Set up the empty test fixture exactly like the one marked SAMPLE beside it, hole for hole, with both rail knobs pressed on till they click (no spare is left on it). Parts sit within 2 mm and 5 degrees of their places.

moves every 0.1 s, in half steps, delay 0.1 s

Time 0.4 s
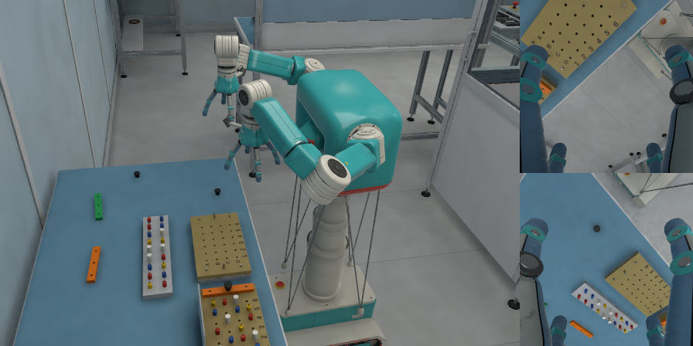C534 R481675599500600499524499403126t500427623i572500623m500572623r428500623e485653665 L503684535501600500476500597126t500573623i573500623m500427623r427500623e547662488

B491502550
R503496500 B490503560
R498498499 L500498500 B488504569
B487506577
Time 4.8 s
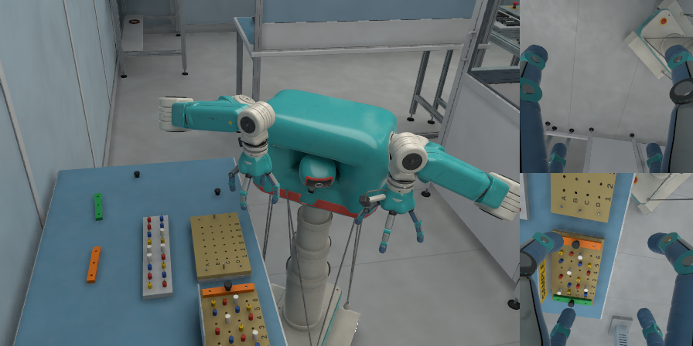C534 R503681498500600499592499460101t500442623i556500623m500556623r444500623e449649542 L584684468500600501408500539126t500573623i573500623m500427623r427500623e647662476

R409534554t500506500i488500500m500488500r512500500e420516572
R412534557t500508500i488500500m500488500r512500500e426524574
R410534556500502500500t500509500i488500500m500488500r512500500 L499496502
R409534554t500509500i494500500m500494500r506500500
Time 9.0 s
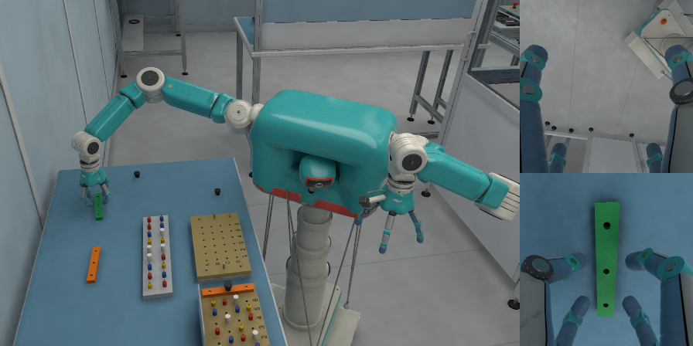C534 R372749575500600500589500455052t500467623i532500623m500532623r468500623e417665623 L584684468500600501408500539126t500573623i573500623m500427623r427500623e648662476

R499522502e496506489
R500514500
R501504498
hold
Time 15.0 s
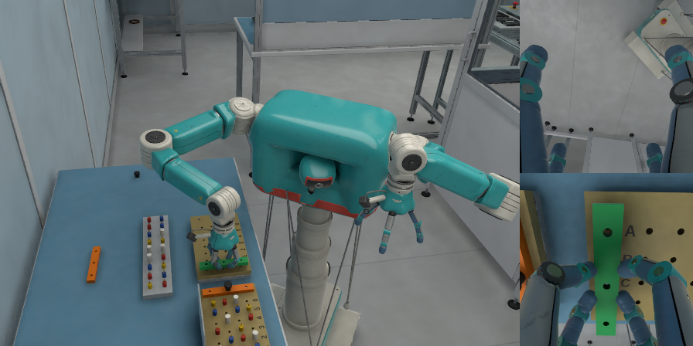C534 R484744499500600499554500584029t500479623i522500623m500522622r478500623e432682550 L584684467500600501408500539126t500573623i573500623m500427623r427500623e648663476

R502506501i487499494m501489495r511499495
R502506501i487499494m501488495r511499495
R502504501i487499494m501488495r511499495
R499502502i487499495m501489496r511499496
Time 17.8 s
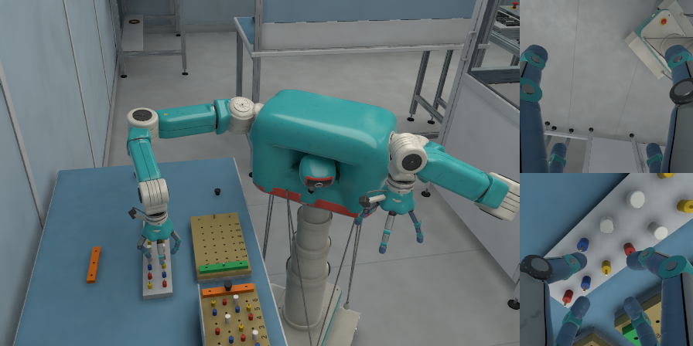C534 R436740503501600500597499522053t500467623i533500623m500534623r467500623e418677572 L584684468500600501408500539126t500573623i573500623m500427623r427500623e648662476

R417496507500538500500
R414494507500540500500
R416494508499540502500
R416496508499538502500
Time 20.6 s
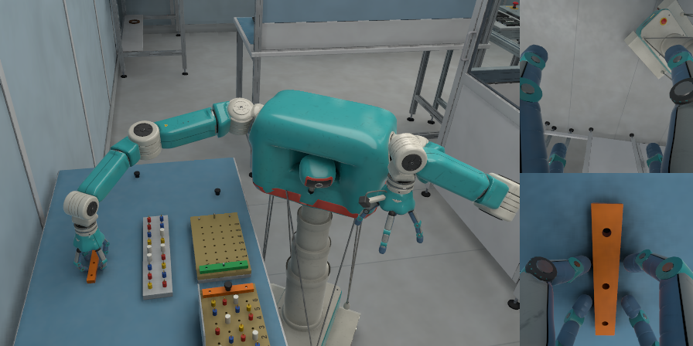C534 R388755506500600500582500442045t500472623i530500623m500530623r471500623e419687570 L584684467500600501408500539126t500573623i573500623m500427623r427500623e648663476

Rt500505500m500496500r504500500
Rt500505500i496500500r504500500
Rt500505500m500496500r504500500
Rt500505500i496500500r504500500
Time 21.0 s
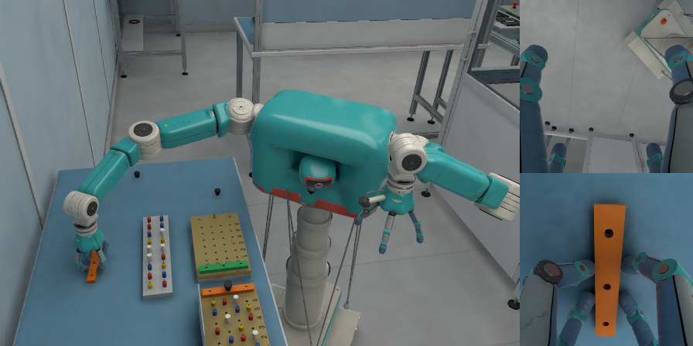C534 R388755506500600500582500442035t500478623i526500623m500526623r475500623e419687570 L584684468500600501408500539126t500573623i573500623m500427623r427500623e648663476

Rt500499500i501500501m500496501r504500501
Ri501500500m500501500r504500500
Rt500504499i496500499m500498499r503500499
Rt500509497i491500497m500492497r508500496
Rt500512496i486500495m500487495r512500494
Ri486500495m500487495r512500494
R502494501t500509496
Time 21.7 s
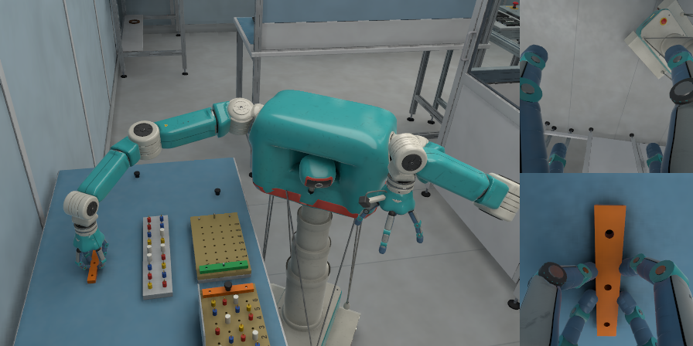C534 R388755506500600500582500442030t500481623i524500623m500524623r479500622e419687570 L584684468500600501408500539126t500573623i573500623m500427623r427500623e648663476

R502478501
R503454503r511500496
R510428510r510500496
R520410519
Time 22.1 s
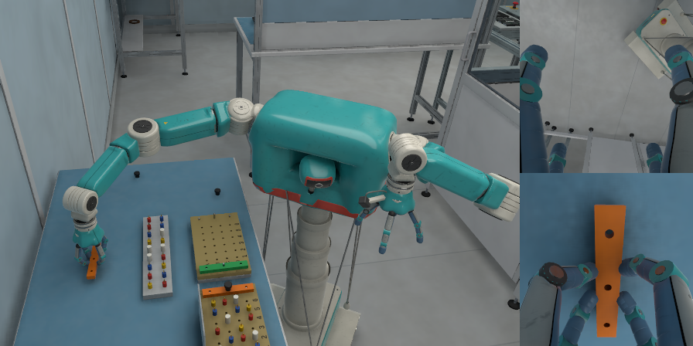C534 R388749507500600500582500442029t500481623i524500623m500523622r480500622e419685571 L584684467500600501408500539126t500573623i573500623m500427623r427500623e648663476

R530400530e482440550
R539400537e486442555
R544406541e490446559
R544416541
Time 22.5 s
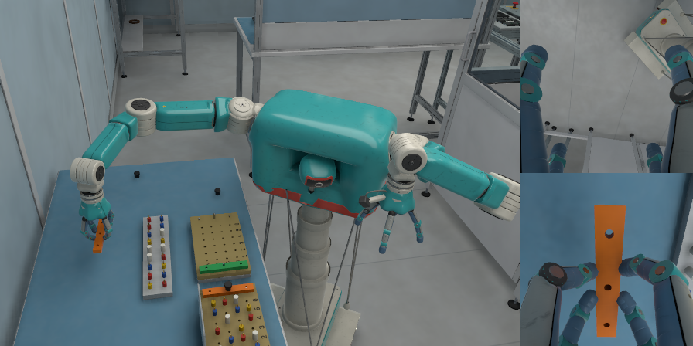C534 R395728513499600500582500442029t500481623i524500623m500523622r480500622e415673582 L584684468500600501408500539126t500573623i573500623m500427623r427500623e648662476

R536430532
R525452523
R511474512
hold
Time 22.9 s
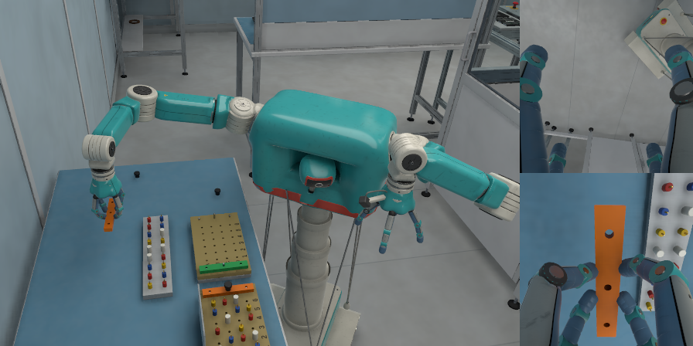C534 R402716519499600500582500442029t500481623i524500623m500523622r480500622e415666591 L584684468500600501408500539126t500573623i573500623m500427623r427500623e648662476

R502496501
R502496501
hold
B493500500
B481500500
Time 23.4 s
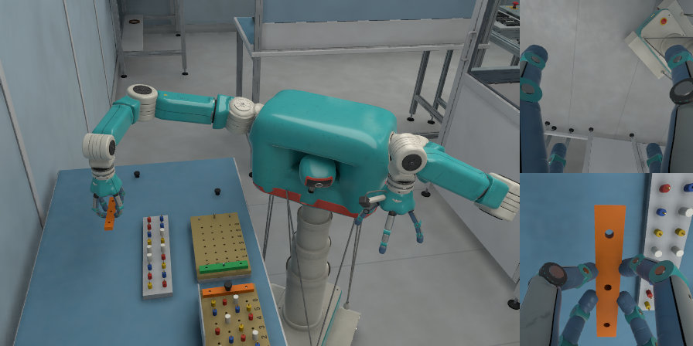C534 R402716519500600500582500442029t500481623i524500623m500523622r480500622e415665591 L584684468500600501408500539126t500573623i573500623m500427623r427500623e648662476

Ri487501494r510501496 B469500501
Rt500509495i487501494r510501496 B458500502
Ri487501494r510501496 B449500502
Ri487501495r510501496 B443500503
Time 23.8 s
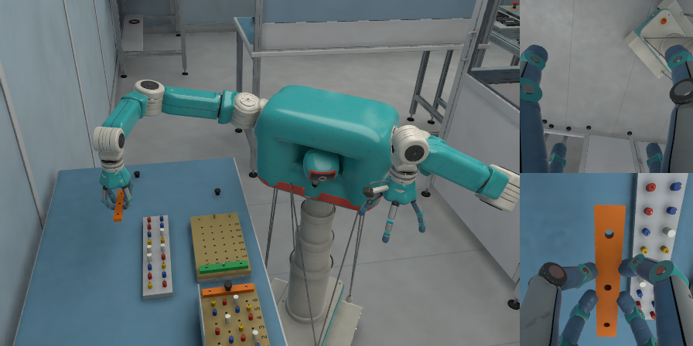C534 R406716529500600500582500442029t500481623i524500623m500523622r480500622e420665603 L587684477500600501408500539126t500573623i573500623m500427623r427500623e653662488

Ri488501495r510501496 B438500503
Ri488501495r510501496 B437500503
Ri488502495m499488495r510502496 B440499503
Ri487502495m499488495r510502496 B446499504
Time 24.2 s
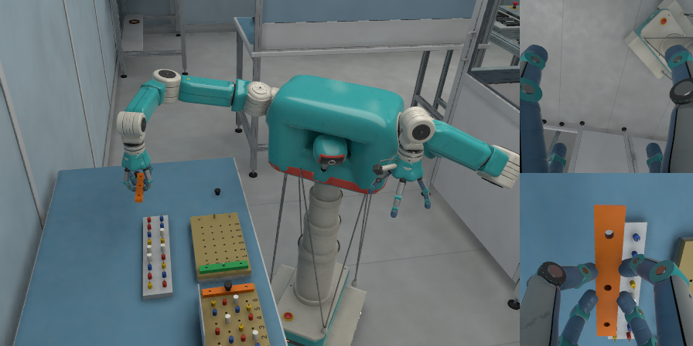C534 R416716551500600500582500442029t500481622i524500622m500523622r480500622e430665626 L598684500500600501408500539126t500573623i573500623m500427623r427500623e663662512

Ri487502495m499488495r509502496 B454500502
Ri487502495m499488495r509502496 B464500501
Ri487502495m499488495r509502496 B476500501
Ri487502495m499488495r509502496
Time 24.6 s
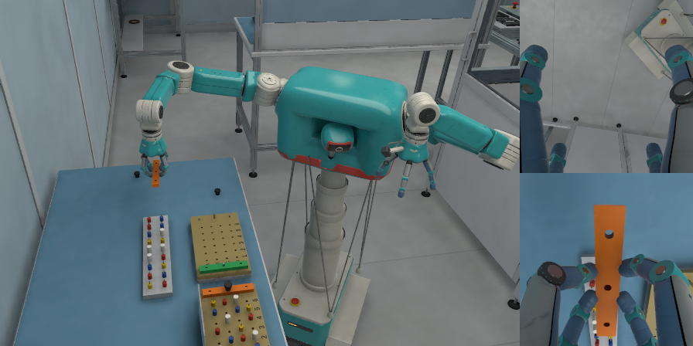C534 R425715572500600500582500443029t500481622i524500622m500523622r480500622e437665643 L608684522500600500407500538126t500573623i573500623m500427623r427500623e671662531

Ri487502495m499488495r509502496
Ri487502495m499488495r509502496
Ri487502495m499488495r509502496
Ri487502495m499488495r509502496
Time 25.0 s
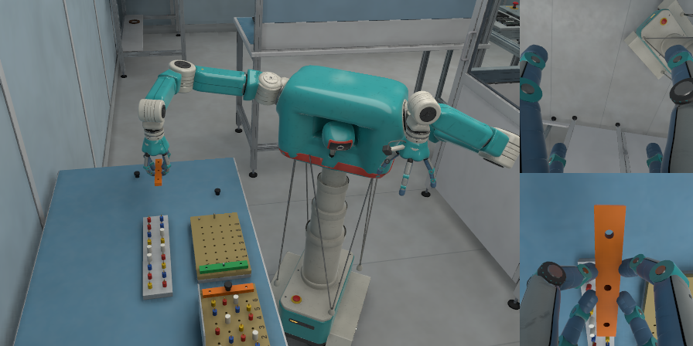C534 R426716573500600500582500443029t500481622i524500622m500523622r480500622e438665646 L609684524500600501407500538126t500573623i573500623m500427623r427500623e673662534

Ri487502495m499488495r509502496
Ri487502495m499488495r509502496
Ri487502495m499488495r509502496
Ri487502495m499488495r509502497
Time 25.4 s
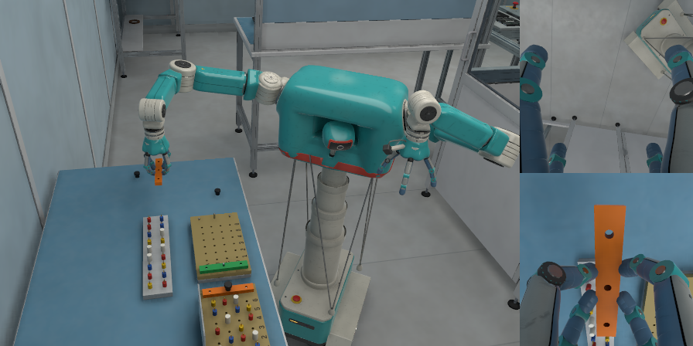C534 R426716574500600500582500443029t500481622i524500622m500523622r480500622e438665645 L609684524500600501407500538126t500573623i573500623m500427623r427500623e673662534

Ri487502495m499488495r509502497
R502498501500502500500i487502495m499488495r509502497 B500500500
R506500499500510500500i487502495m499488495r510502496
R513500497500518500500i487502495m499488495r510502496
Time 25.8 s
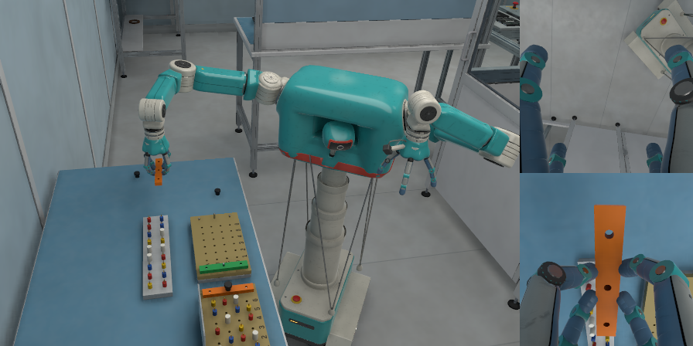C534 R426716574500600500582500443029t500481622i524500622m500523622r479500622e438665645 L609684524500600501407500538126t500573623i573500623m500427623r427500623e673662534

R521502494500528500500i487502495m499488495r510502496
R528504492500534500500i487502495m499488495r510502496
R533508488500536500500t500509496i487502495m499488495r509502496
R539510488500538500500i487502495m499488495r509502496
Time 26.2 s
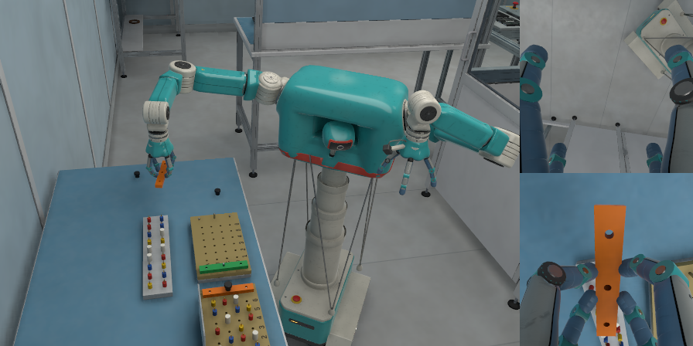C534 R430717572500600500570500428029t500481622i524500622m500523622r479500622e438666644 L609684524500600501407500538126t500573623i573500623m500427623r427500623e673662534

R545512486500538500500i488502495m499488495r509502496
R548512483500536500500i487502495m499488495r509502496
R551512482500538500500i487502495m499488495r509502496
R551512482500538500500i487502495m499488495r509502497
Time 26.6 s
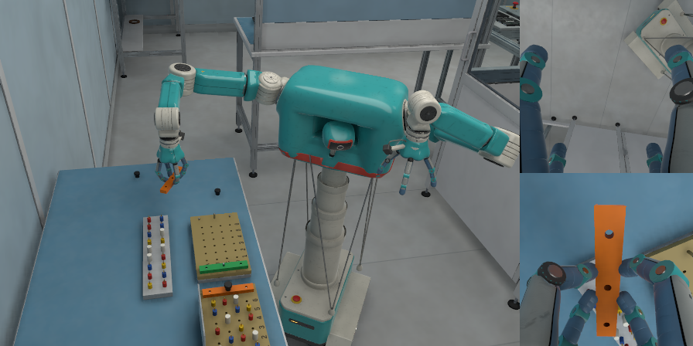C534 R440721569500600500547500412029t500481622i524500622m500523622r480500622e439667641 L609684524500600501407500538126t500573623i573500623m500427623r427500623e673662534

R551514482500538500500i488502495m499488495r509502497
R552514484500536500500i488502495m499488495r509502497e506500477
R552514484499538502500i488502495m498488495r510502496
R551512482499538502500i488502495m498488495r510502496
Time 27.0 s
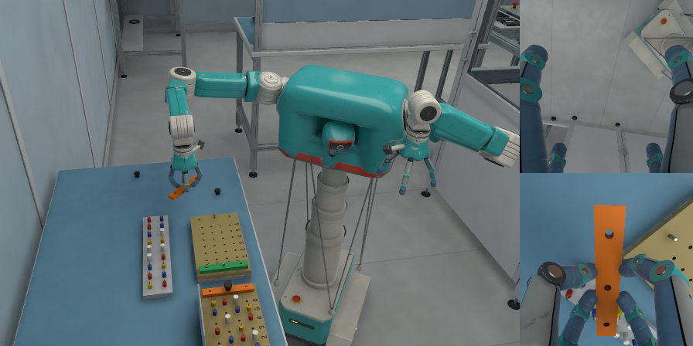C534 R451725564500600501521500402029t500481622i524500622m500523622r479500623e440668636 L609684524500600501407500538126t500573623i573500623m500427623r427500623e673662534

R551514482498538499500i488502495m498488495r510502496
R551514482498536499500i488502495m498488495r510502496
R548518483500536500500i488502495m498487495r510502496
R547522484500538500500i488502495m498487495r510502496
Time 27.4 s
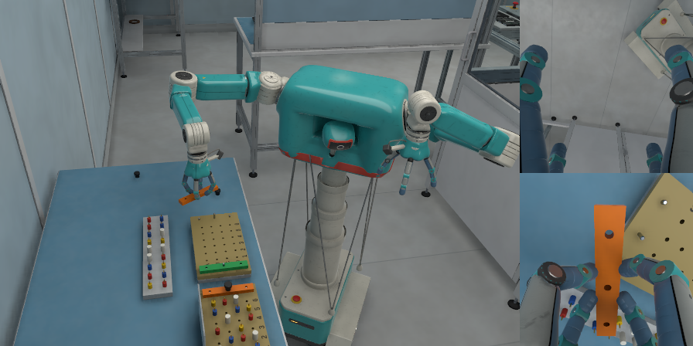C534 R462728560500600500493500400029t500481622i524500622m500523622r479500623e442670630 L609684524500600501407500538126t500573623i573500623m500427623r427500623e673662534

R540526486500538500500i488502495m498487495r510502496
R532528490500538500500i488502495m498487495r510502496
R522528495500538500500i488502495m498487495r510502496
R514524499499534502500i488502495m498487495r510502496
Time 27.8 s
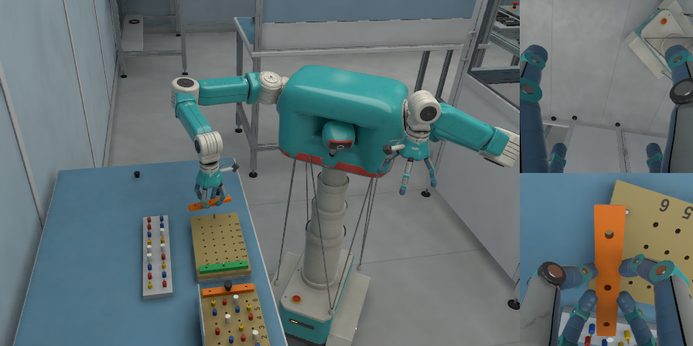C534 R470734557500600500468500405029t500481622i524500622m500523622r479500623e444673624 L609684524500600501407500538126t500573623i573500623m500427623r427500623e673662534

R508520499497526500500i488502495m498487495r510502496e502504494
R503514500498516499500i488502495m498487494r510502496
R502504501500508500500i488502495m498487494r510502496
R500498503i488502495m498487494r510503496
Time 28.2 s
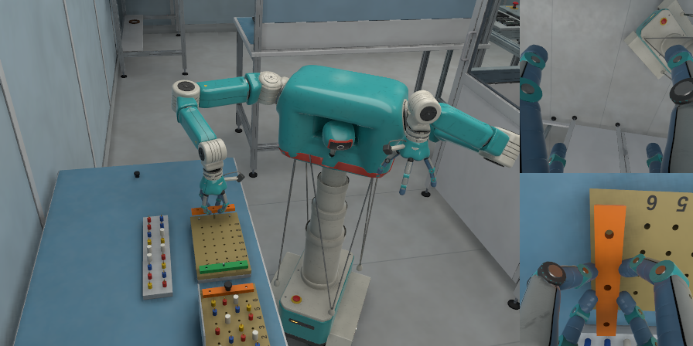C534 R472740556500600499447500415029t500481622i524500622m500523622r479500623e444675622 L609684524500600501407500538126t500573623i573500623m500427623r427500623e673662534

Ri488502495m498488495r510503496
Ri488502495m498488495r510503496
Ri488502495m498488495r510503496
R504500501i488502495m498488495r510503496
R506504502i488502495m498487495r510503496
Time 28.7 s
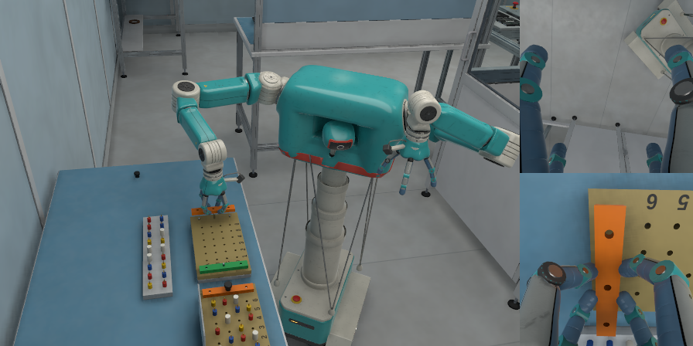C534 R472740556500600500446500416029t500481623i524500622m500523622r479500623e444675622 L609684524500600501407500538126t500573623i573500623m500427623r427500623e673662534

R504508501500498500500i488502495m498487495r510503496
R502510501i488503495m498487495r510503496
R502510501i488503495m498487495r510503496
R502508501i488503495m498487494r510503496
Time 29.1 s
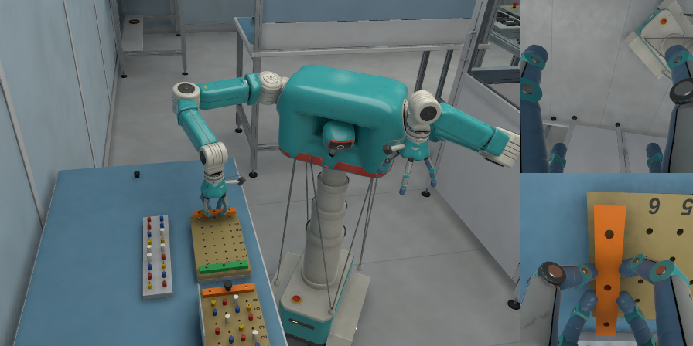C534 R473743556500600500447500415029t500481623i524500622m500523622r479500623e445676622 L609684524500600501407500538126t500573623i573500623m500427623r427500623e673662534

R500508503i488503495m498487494r510503496
R500508503i488503495m498487494r510503496
R500508503i488503495m498487495r510503496
R500506500i488503495m498487495r510503496
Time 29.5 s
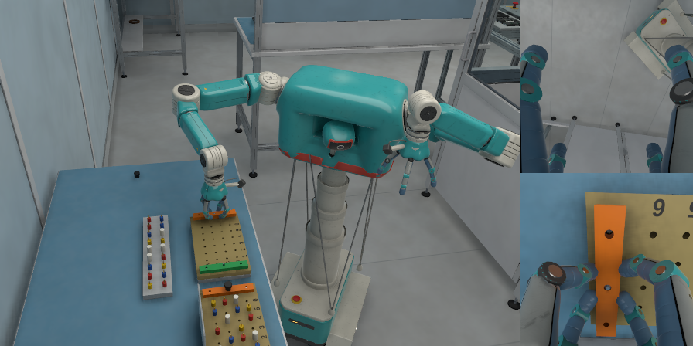C534 R473746556500600500447500415029t500481623i524500622m500523622r479500623e445678622 L609684524500600501407500538126t500573623i573500623m500427623r427500623e673662534

R500504500i488503495m498487495r510503496
R500502503i488503495m498487494r510503496
R500500503i488503496m498487495r510503496
Ri488503496m498487495r510503496
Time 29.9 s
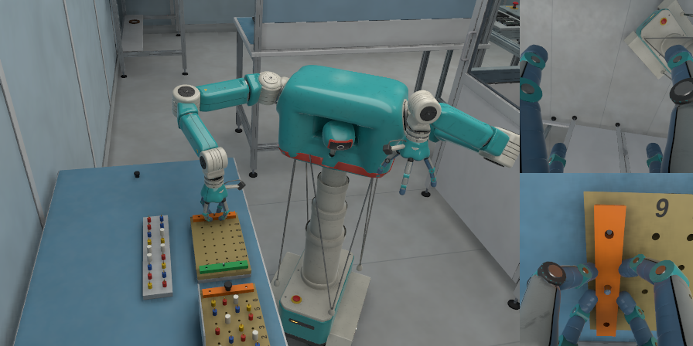C534 R473747556500600500447500415029t500481623i524500622m500523622r479500623e445679621 L609684524500600501407500538126t500573623i573500623m500427623r427500623e673662534

Ri488503495m498487495r510503496
Ri488503495m498487494r510503496
Rt500507497i491502496m498490496r508502497
R502496501t500502499i497501499m499497499r503501499
R502498501t500499500i501500500m500501500r499500500
R502496501t500498500i502500500m500502500r498500500
R502492501t500497500i503500500m500503500r497500500
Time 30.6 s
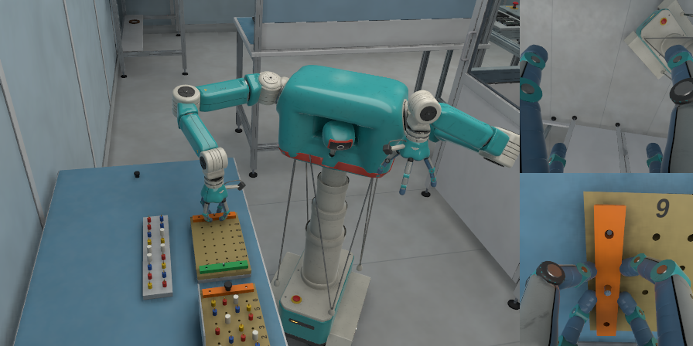C534 R473747556500600500447500415032t500479623i525500622m500524622r478500623e445679621 L609684524500600501407500538126t500573623i573500623m500427623r427500623e673662534

R502478501t500496500i504500500m500504500r496500500
R499466507t500493500i505500500m500505500r494500500
R498464534t500495500i503500500m500503500
R498470566i500500501m500500501
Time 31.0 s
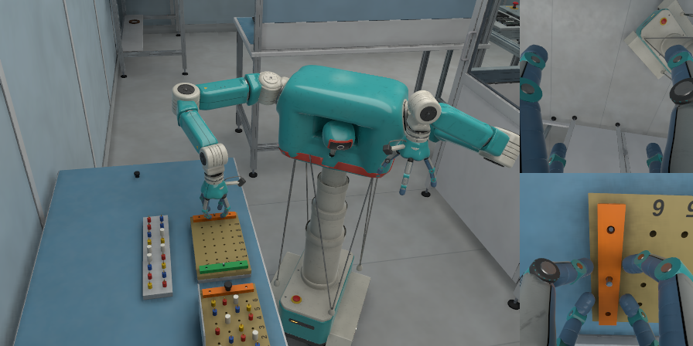C534 R473743557500600500447500415042t500473623i530500623m500529622r473500623e444677622 L609684524500600501407500538126t500573623i573500623m500427623r427500623e673662534

R497480588
R497490598
R496496603i499500500
R497498604
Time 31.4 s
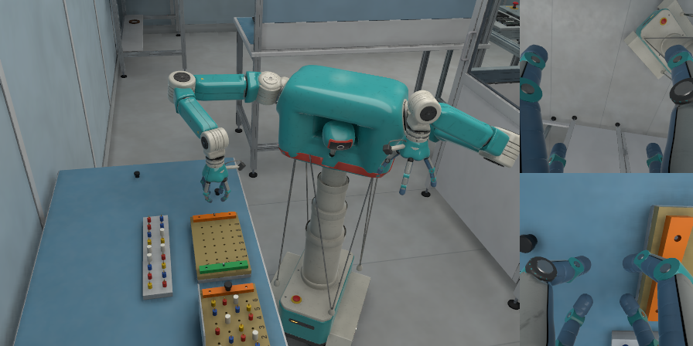C534 R472740576500600499447499415043t500472623i529500623m500528623r471500623e439673637 L609684524500600501407500538126t500573623i573500623m500427623r427500623e673662534

R498502597e492472582
R497508586501502498500
R497514560
R499520538501500498500
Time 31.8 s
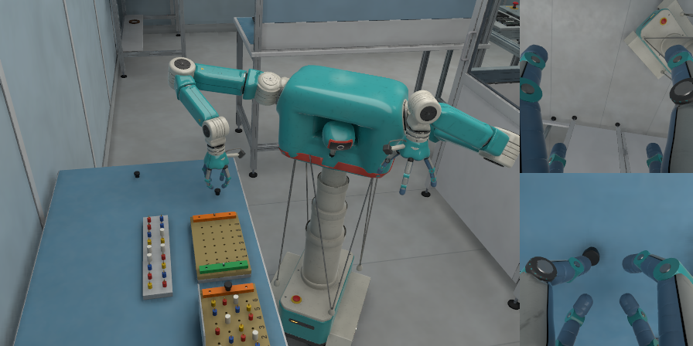C534 R472742596500600499446500416043t500472623i529500623m500528623r471500623e437668655 L609684524500600501407500538126t500573623i573500623m500427623r427500623e673662534

R502514517
hold
L502498501
R499496502
R499498502
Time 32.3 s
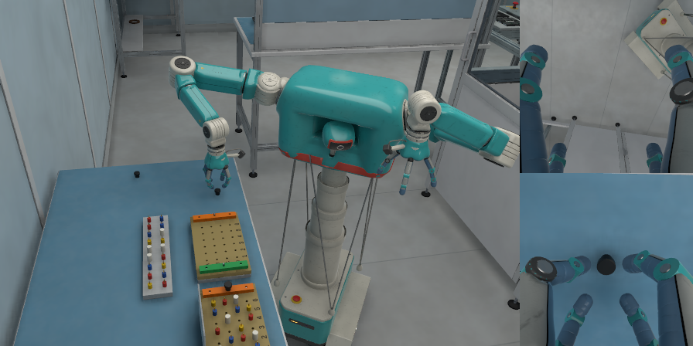C534 R472745599501600500446500416043t500472623i529500623m500528623r471500623e437668659 L609684524500600501407500538126t500573623i573500623m500427623r427500623e673662534

R500512500
R502528501
R502530501
R502526501
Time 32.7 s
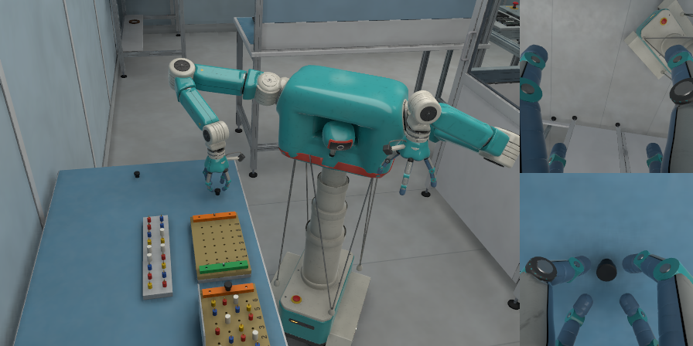C534 R472749599501600500446500416043t500472623i529500623m500528623r471500623e437670658 L609684524500600501407500538126t500573623i573500623m500427623r427500623e673663534

R502518501
R502510501
hold
hold
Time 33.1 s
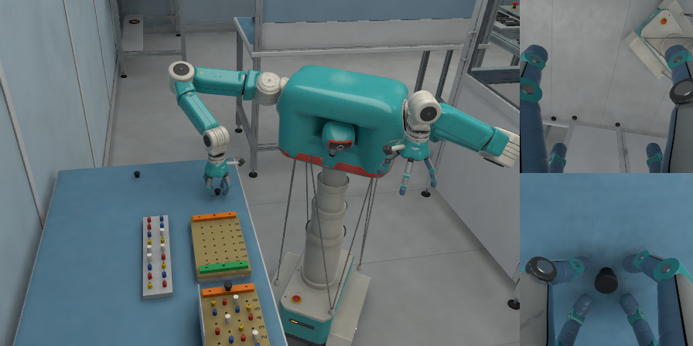C534 R472753599501600500446500416043t500472623i529500623m500528623r471500623e436672656 L609684524500600501407500538126t500573623i573500623m500427623r427500623e673663534

Rt500503500i495500500m500495500r504500500
Rt500504500
Rt500504500i495500500m500494500r504500500
Rt500504500i494500500m500494500r504500500
Rt500504500i495500500m500494500r504500500
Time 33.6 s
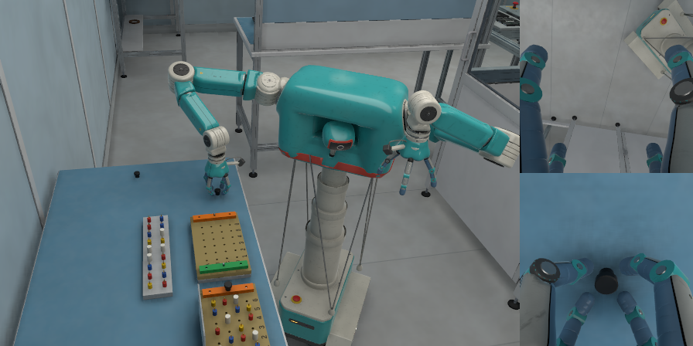C534 R472753599501600500446500416035t500475623i525500623m500524623r475500623e436672656 L609684524500600501407500538126t500573623i573500623m500427623r427500623e673663534

Rt500504501i494500500m500494500r504500501
Rt500504500i494500499m500494499r504500500
Rt500505500i494500500m500494500r505500500
Rt500505500i495500500m500494500r506500500
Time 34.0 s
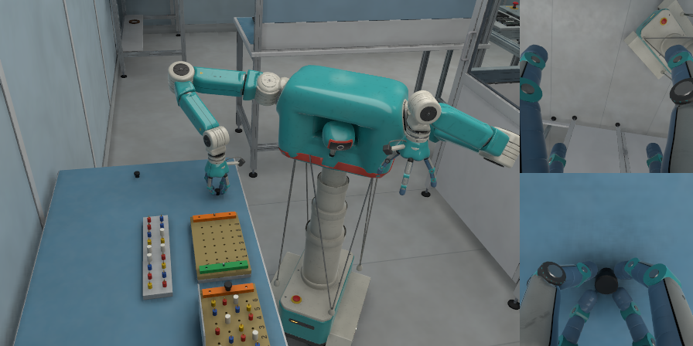C534 R472753599501600500446500416023t500480623i518500623m500517623r479500623e436672656 L609684524500600501407500538126t500573623i573500623m500427623r427500623e673663534

Rt500505500i495500500m500497500r505500500
Rt500499500i500500499m500500499r506500500
Rt500503498i496500498m500494497r503500498
Rt500507497i490500496m500489495r508500496
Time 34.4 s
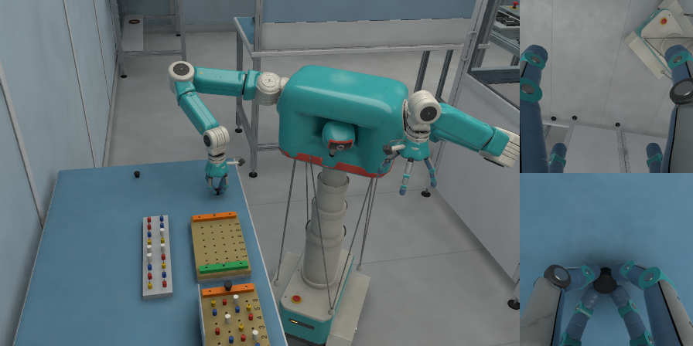C534 R472753599501600500446500416019t500483624i516500624m500515624r483500624e436672656 L609684524500600501407500538126t500573623i573500623m500427623r427500623e673663534

R500498500i490500496r507500496
Rm500491496
hold
hold
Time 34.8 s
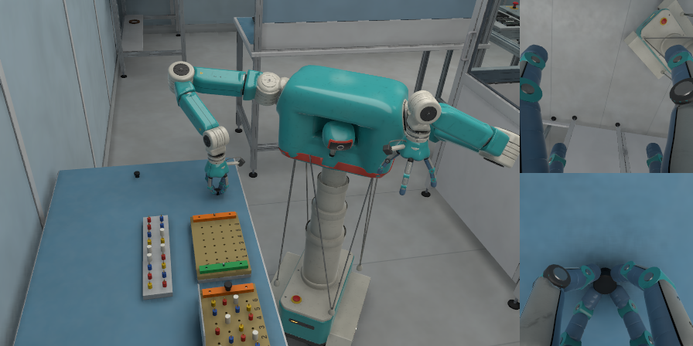C534 R472753599501600500446500416017t500483624i515500624m500514624r484500623e436672656 L609684524500600501407500538126t500573623i573500623m500427623r427500623e673663534

R500480500
R501462496
R501446477
R501438454
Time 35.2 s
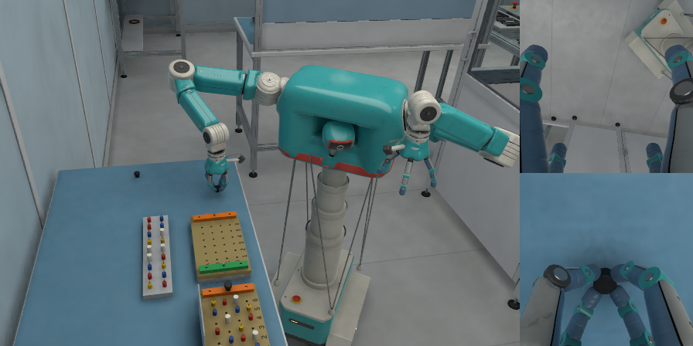C534 R472748598501600500446500416017t500483624i515500624m500514624r484500623e437671657 L609684524500600501407500538126t500573623i573500623m500427623r427500623e673663534

R503450427
R504470407
R503484399
R503490396e518512412
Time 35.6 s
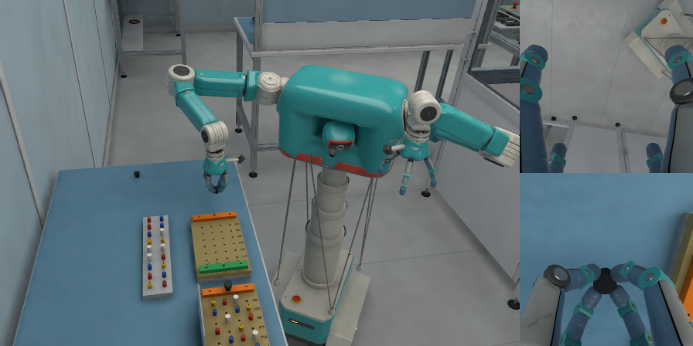C534 R472740581501600500446500416017t500483624i515500624m500514624r484500623e437671646 L609684524500600501407500538126t500573623i573500623m500427623r427500623e673663534

R502492403
R503492412
R503492433i490500495m501490496r508500496
R503492453t500507496
